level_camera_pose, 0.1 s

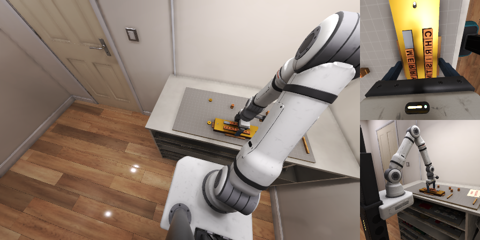R 365 674 373, 0 100 1, -25 1 -97, 98. Base. Camera 1574, 0 84 54, 100 0 0
R591668343500600501475501403098 B500500500

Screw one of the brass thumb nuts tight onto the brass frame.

R591668343500600501475501403105
